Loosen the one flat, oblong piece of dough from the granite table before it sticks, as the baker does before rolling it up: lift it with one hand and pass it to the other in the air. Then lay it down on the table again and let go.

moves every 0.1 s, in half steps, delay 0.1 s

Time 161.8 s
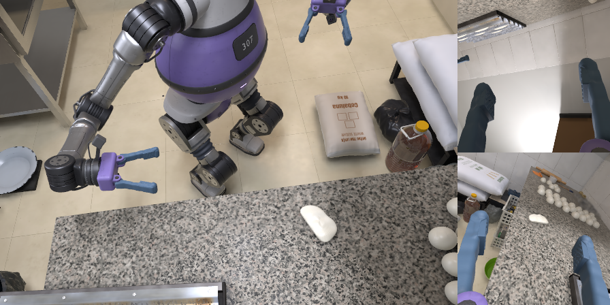C557 R438686361599515508510481402100e375709429 L545664436482530406598504483100e572709537

hold
R511504498501504498500 L501504496498502499500
R531512496500508497500 L500510487496502495500
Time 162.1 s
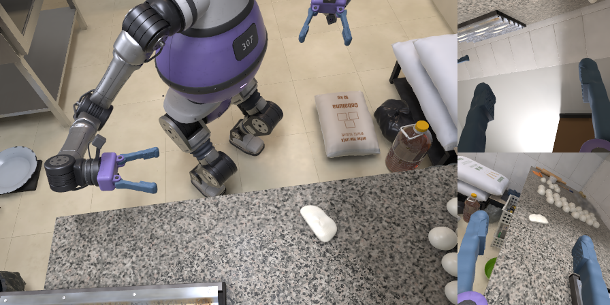C557 R438686360599515507510481402100e374709429 L545664436482530406598503482100e572709537

R559522492499514494500 L501520476493504490500
R582530487499522492500 L500528460488508483500
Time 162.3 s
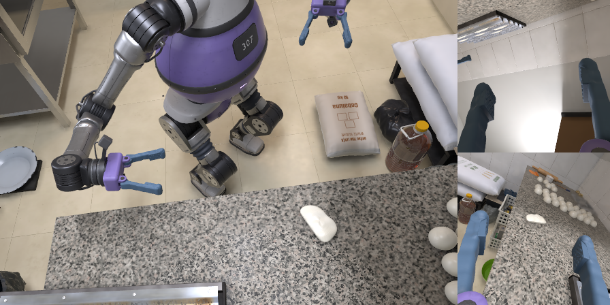C557 R443687360599514503506481402100e376711430 L545666434482529406598500481100e571709537

R596536485498526489500 L500536450484510478500
R601538486498526489500 L501540446484512475500
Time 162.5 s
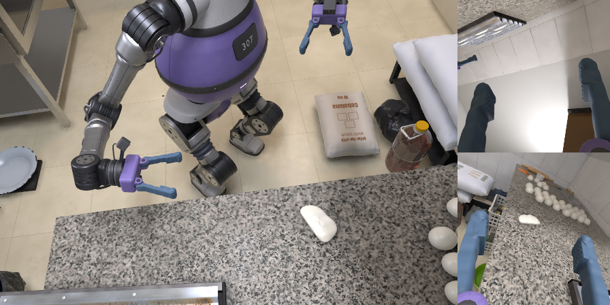C557 R453691358599510495497480402100e380715433 L545669429481525405597492478100e570711538

R601538486498528489500 L501544443482512474500
R599538485498528489500 L502544441481512476500
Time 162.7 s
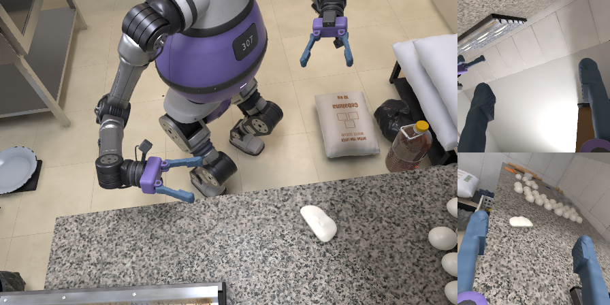C557 R464695357599506485487480403100e385720436 L545674423478521405595481474100e569712537

R598538486500528490500 L500542440481514476500
R598538486502528494500 L499542442480514473500
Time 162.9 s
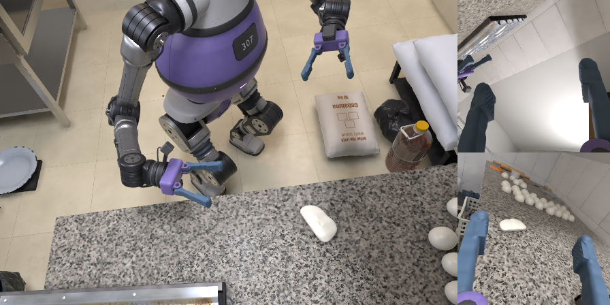C557 R475699355597501475476481405100e392724439 L545679416475517404591471472100e568713537

R592538487509526502500e557524511 L501542443480512473500
R586536489516524512500e549518494 L501544443481512476500
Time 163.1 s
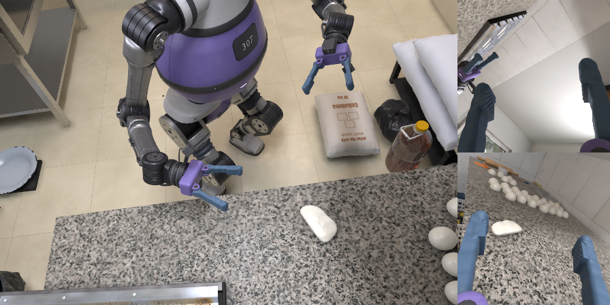C557 R486704354594500465466483408100e399727441 L545684410472512405586459469100e569712535

R581536489521522518500e560518490 L499542442481512476500
R578536489524522521500e588522493 L499542442482512474497
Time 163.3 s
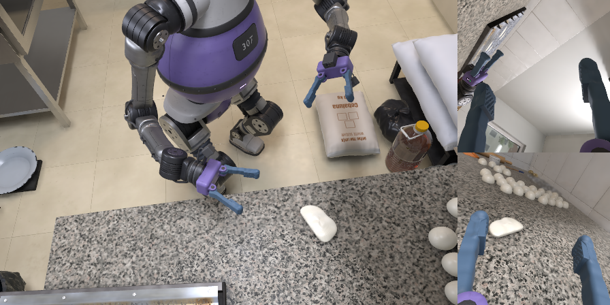C557 R495708352590508458459487410100e405730441 L545689403469508405580449469100e570710532

R578536489524522521500 L503544442482512474500e490494453
R578536489523524522500 L505544441482512474500e457520445
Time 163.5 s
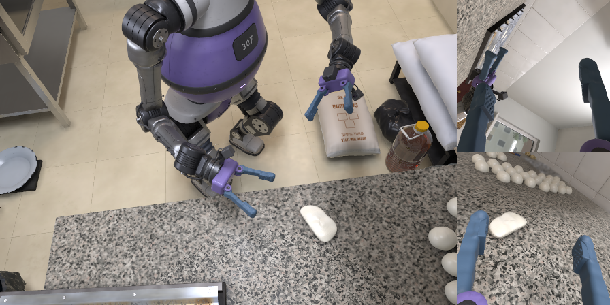C557 R503712351586519452453492412100e414732440 L545693397465505406573439469099e572707528

R578534489523524522500e636504512 L502542441482512474500
R578536489524522521500e623494503 L499542442482512474500
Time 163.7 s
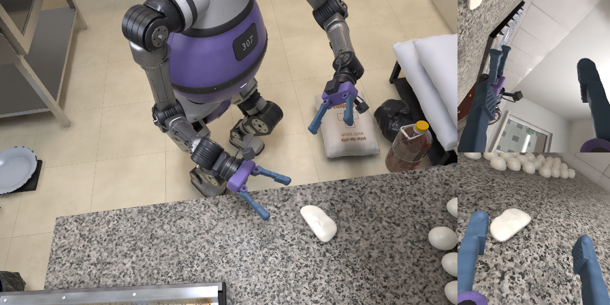C557 R512715350579530447446495416100e427734441 L545698390461502408566431470097e567709522

R574536491523520520500e586488482 L499538452484510478500
R569532492520520520500e558486466 L499528462488508483500
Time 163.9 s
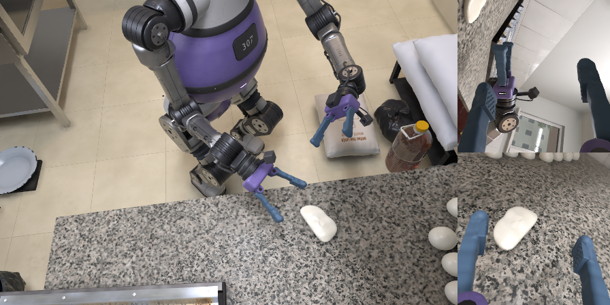C557 R521719349572540444439498420100e441733441 L545703384457500410558423472097e560712514

R552522494516516515500e543488470 L499520474492504487500
R531514496510510510500 L499512484494502491500
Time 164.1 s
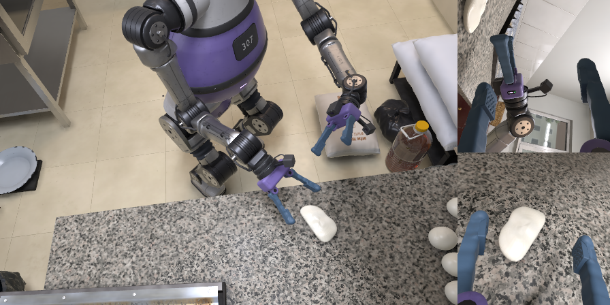C557 R528722348565549442434499425100e447732438 L545706380454499411553419474097e555712509

R514508498 L500506493
R504502501
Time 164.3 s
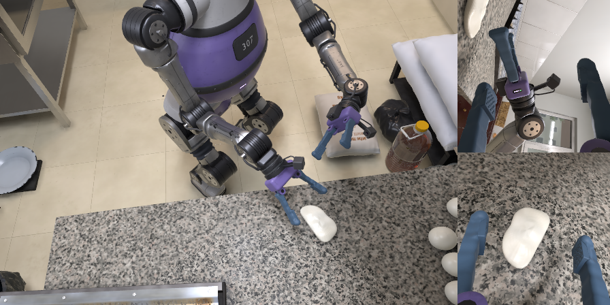C557 R531724348562553442432500427100e451730436 L545707379453498412550417475097e554711506

R500500500500500500500
hold
hold
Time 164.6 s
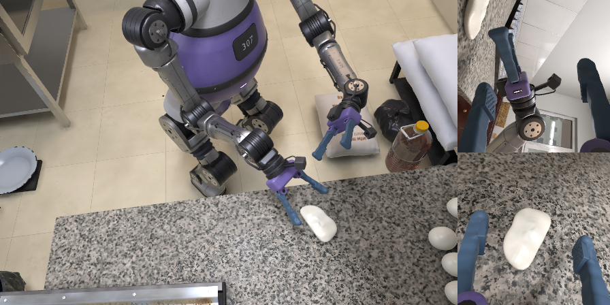C557 R531724348562553442432500427100e452730436 L545707379453498412550417475097e553711506

hold
R509518492
R518536483
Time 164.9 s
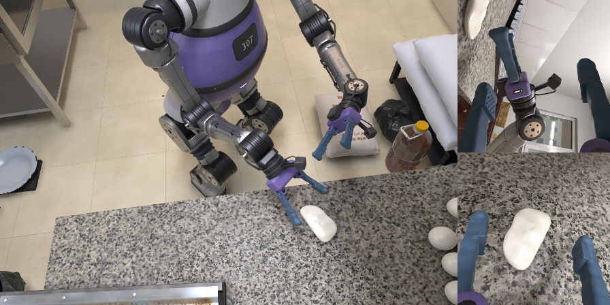C557 R531724347562553442432500427100e452730436 L545707379453498411550417475097e553711506

R523544480
R522544481e504496488
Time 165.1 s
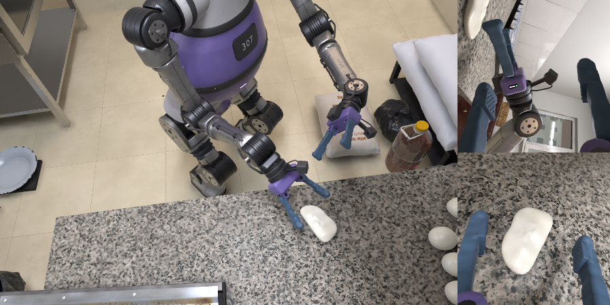C557 R533728346562553442432500427100e453730435 L545707379454498411550417475097e553711506

R517536488e500498490
R508524493
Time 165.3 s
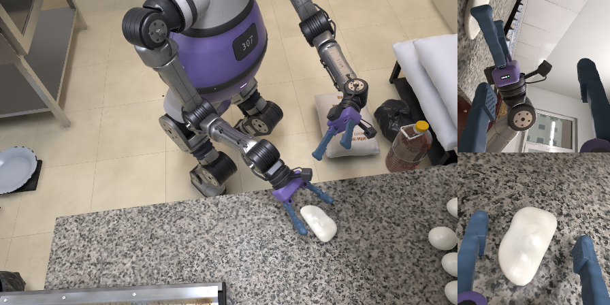C557 R536733343562553442432500427100e453729434 L545707379454498411550417475097e553711506

R504512498
hold
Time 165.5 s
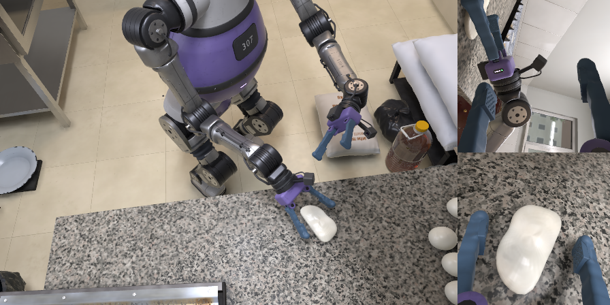C557 R537736343562553442432500427100e453729434 L545707379454498411550417475097e553711506

R500500500
hold
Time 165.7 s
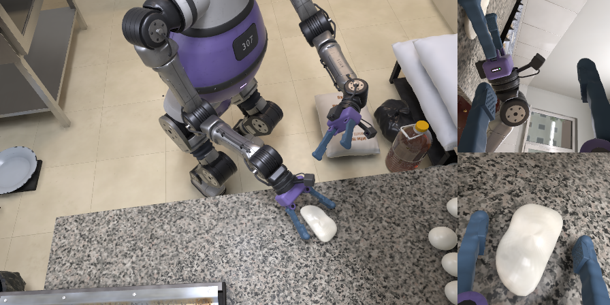C557 R537736343562553442432500427100e453729434 L545707379454498411550417475097e553711506

R500500500500500500460
R500500500500500500460
R500500500500500500460
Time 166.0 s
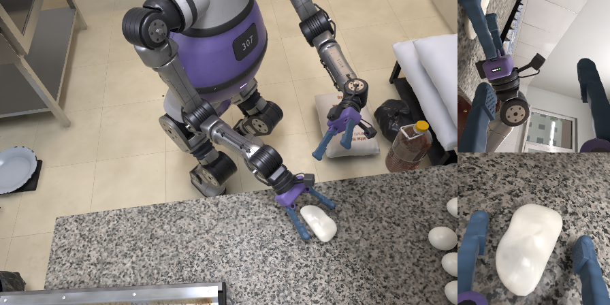C557 R537736342562553442432500427100e453729434 L545707379454498411550417475097e553711506

R500500500500500500460
R500500500500500500460
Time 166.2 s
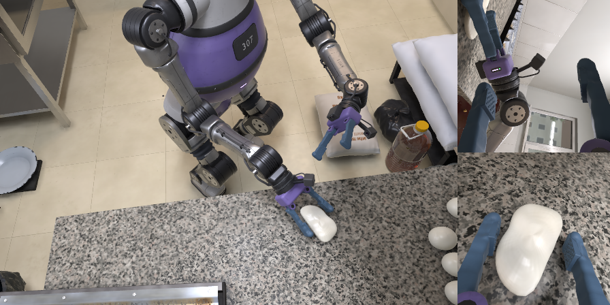C557 R537736342562553442432500427063e453729434 L545707379454498411550417475097e553711506

R500500500500500500470
hold
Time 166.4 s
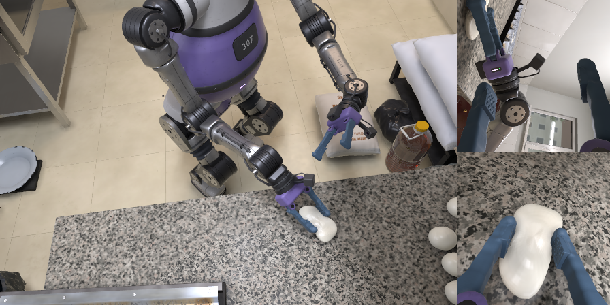C557 R537736342562553442432500427032e453729434 L545707379454498411550417475097e553711506

hold
R500502500500500500493
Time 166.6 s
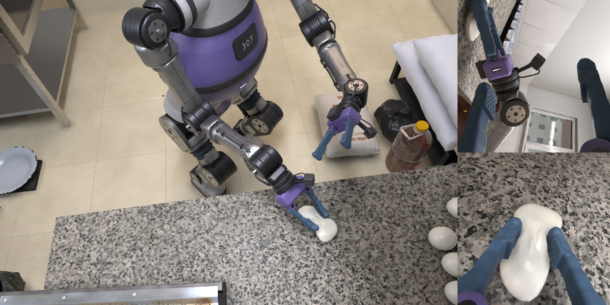C557 R537736342562553442432500427030e453729434 L545707379454498411550417475097e553711506

hold
hold
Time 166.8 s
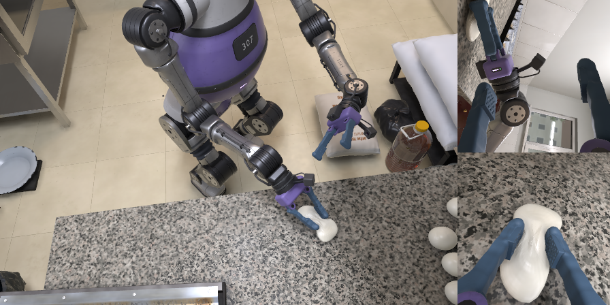C557 R537736342562552442432500427025e453729434 L545707379454498411550417475097e553711506

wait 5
R500500500
R500490500500496500500
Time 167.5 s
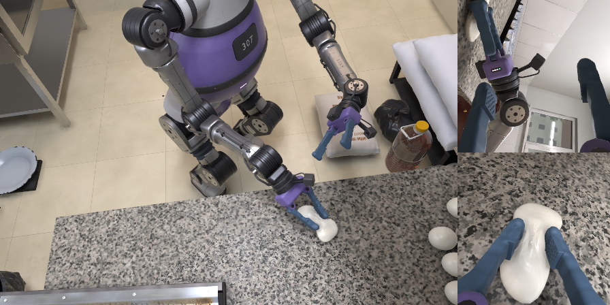C557 R537736343562553442432500427024e453729434 L545707379454498411550417475097e553711506

R502476501500490500500e505498494
R500454503501484498500e510496490
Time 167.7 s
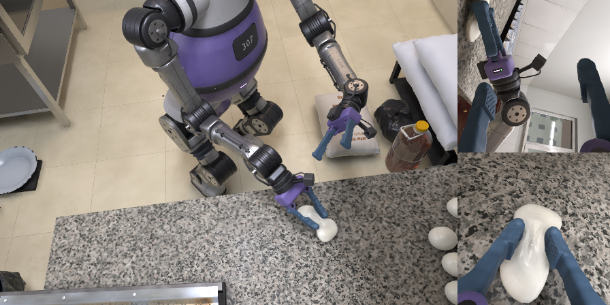C557 R537735343563553443433500425024e453729433 L545707379454498411550417475097e553711506

R498438509501480498500e514492488
R493436512498476499500e511492486
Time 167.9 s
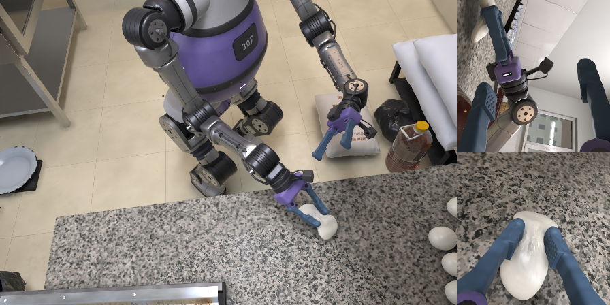C557 R537729343567553448438500421024e454729432 L545707379454498411550417475097e553711506

R493442520500472497500e510494487
R489448522500468497500e508496483
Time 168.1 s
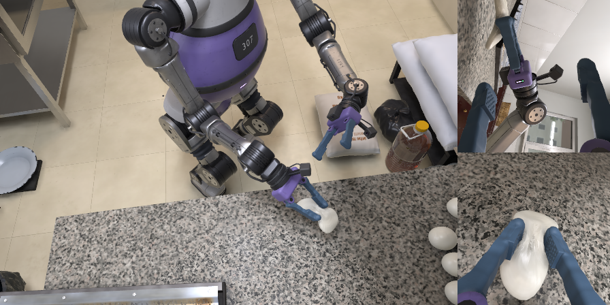C557 R536723345572552454446500416024e456728431 L545707379454498411550417475097e553711506

R486454525498464496500
R484456528498462496500
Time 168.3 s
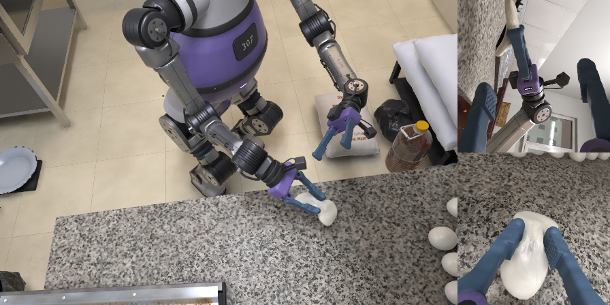C557 R535717348578551464458501409024e457728429 L545707379454498411550417475097e553711506

R483456530500462497500 L498500496
R483456530500462497500 L488500479
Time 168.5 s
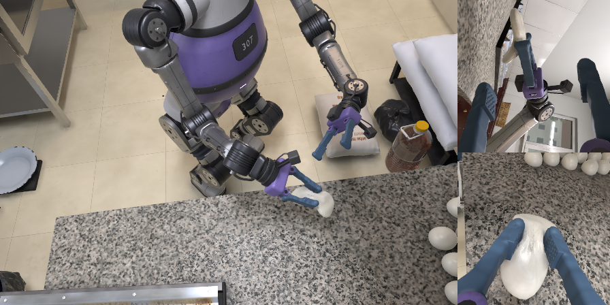C557 R533712351583550475471500404024e454727425 L545707379454498411550417475097e553711506

R483460530500464497500 L477500460
R484464528500464497500e482486454 L471500448
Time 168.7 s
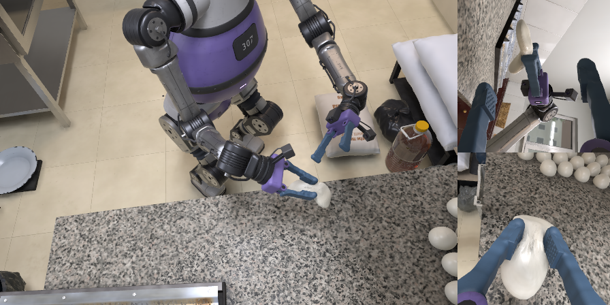C557 R531707354586549487485500401024e452727421 L543707376453498412550417475097e552710504

R488468526500464497500e479484452 L471500443
R494478525501470498500 L472498441
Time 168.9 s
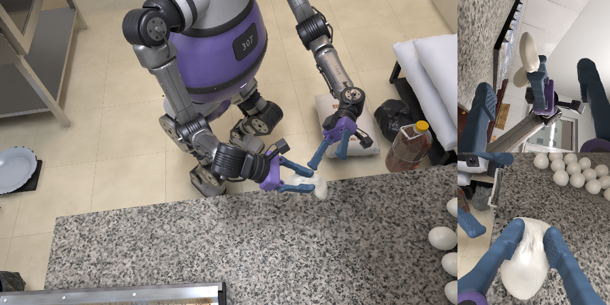C557 R529703357588548498498500400024e451725416 L540707370453498412550417475097e549708499

R501484526501478498500 L472500444
R504490518 L475500454
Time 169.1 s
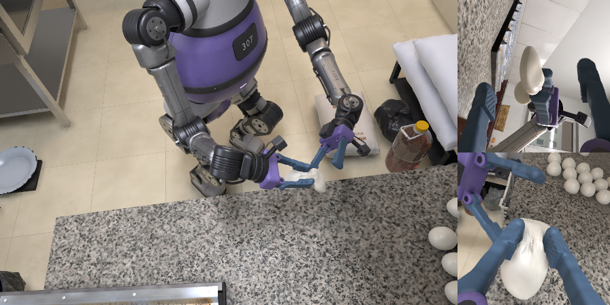C557 R529701360588547507508500400023e449724412 L537707363453498412550417475097e546704492

R501498506500496500500 L479500464
L490500480
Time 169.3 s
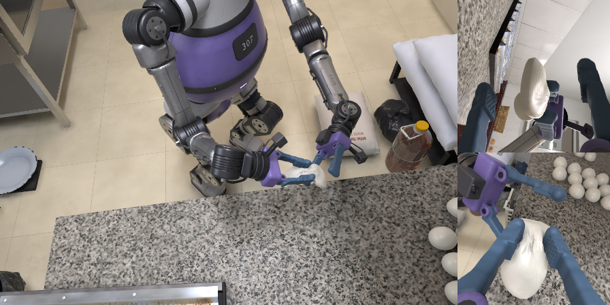C557 R529700362588547510511500401023e450723412 L534707359453498412550417475097e542699486

L498500493
hold
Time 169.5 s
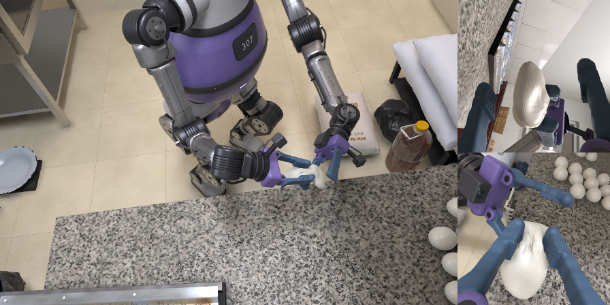C557 R529701362588547511512500401023e449723411 L533707357453498412550417475097e540696483

L500500500501500498460
L500502500500500500460
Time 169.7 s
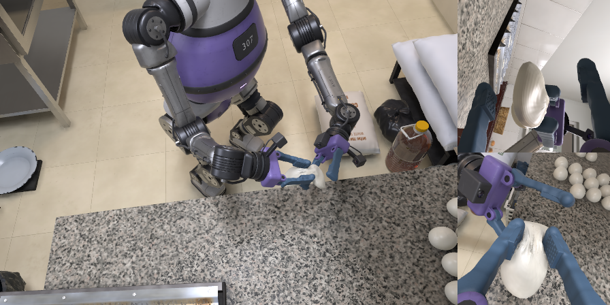C557 R529701362588547511512500401023e449723411 L533707357453498412550417475097e540696483

L500500500500500500460
L500500500500500500460
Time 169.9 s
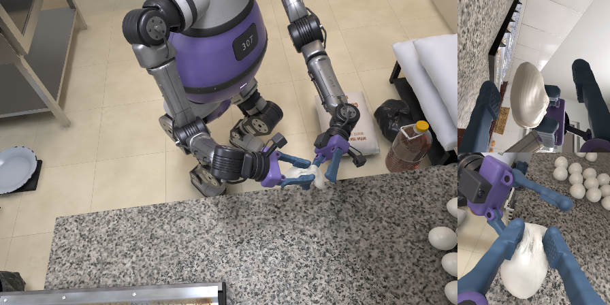C557 R529701362588547511512500401023e449723411 L533707357453498412550417475075e540696483

L500500500500500500460
L500500500500500500460
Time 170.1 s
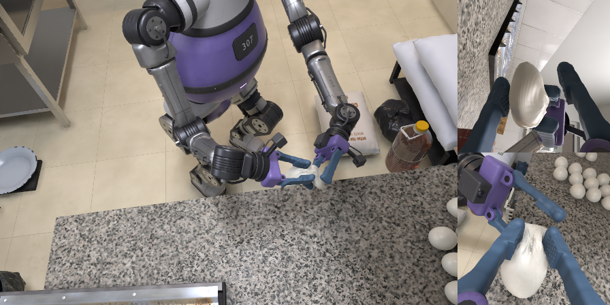C557 R529701362588547510512500401023e449723411 L533707357453499412550417475049e540696483

L500500500500500500474
hold
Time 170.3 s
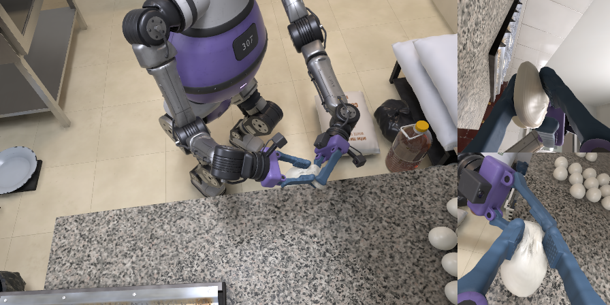C557 R529701362588547510512500401023e449723411 L533707357453499412550417475013e540696483

hold
hold
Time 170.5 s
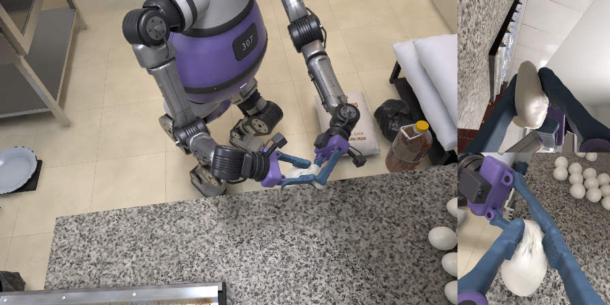C557 R529701362588547511512500401023e449723411 L533707357453499412550417475013e540696483

hold
R500500500500500500540
R500500500500500500540
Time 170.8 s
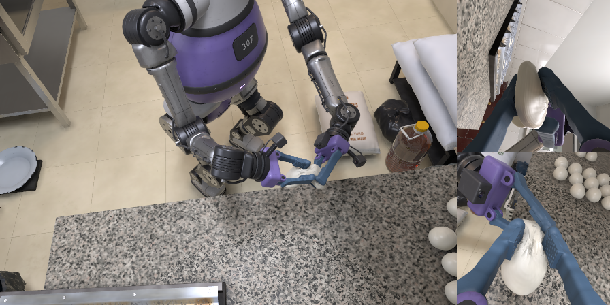C557 R529701362588547511512500401023e449723411 L533707357453499412550417475013e540696483

R500500500500500500540
R500500500500500500522
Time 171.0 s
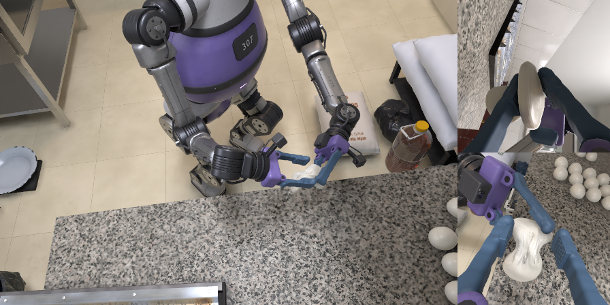C557 R529701362588547511512500401061e449723411 L533707357453499412550417475012e540696483

hold
hold
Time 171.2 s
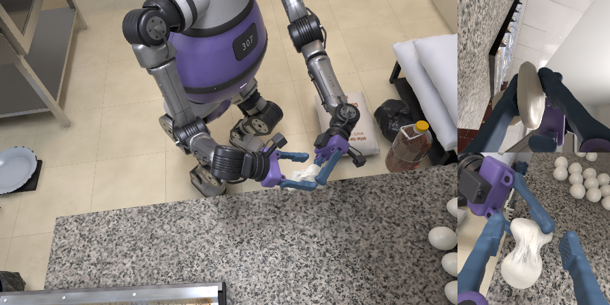C557 R529701362588547510512500401070e449723411 L533707357453499412550417475012e540696483

R490496500500500500515 L500502500501500496500
R474488498 L502506501502500491500
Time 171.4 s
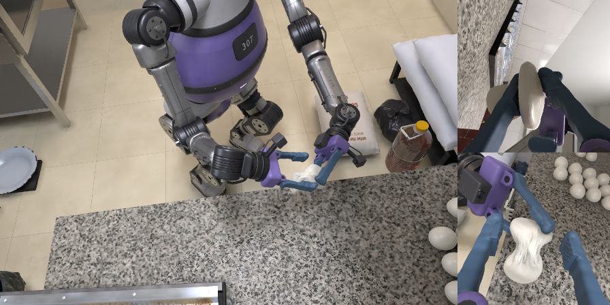C557 R529701362588547511512500401074e449723411 L533707357453499412550417475012e540696483

R452478494 L503512500503500482500
R434470491 L503520500503500472500
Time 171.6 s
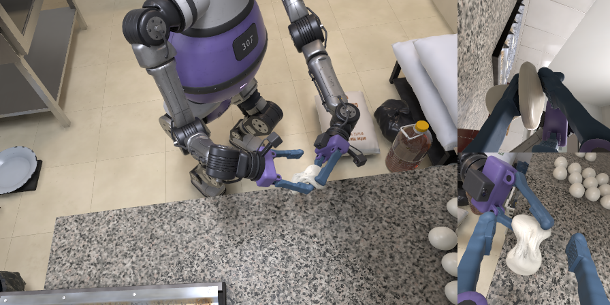C557 R525699361588547510512500401085e448723411 L533708357453502412546415474012e541696483

R426466492 L503524500505498466500
R424466491e448494473 L504526501506498465500
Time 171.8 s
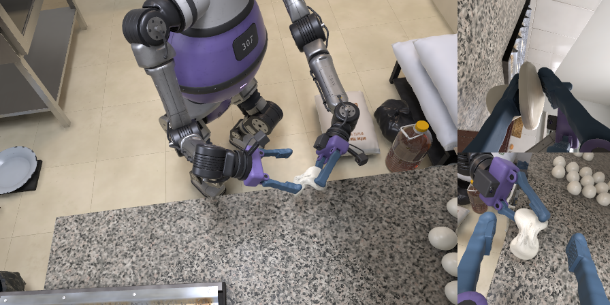C557 R517695360588547510512500401085e445723409 L534710357454509412536411473012e542696483

R436470492e431492468 L504526501506500465500
R454480495e435490473 L504526501506500465500
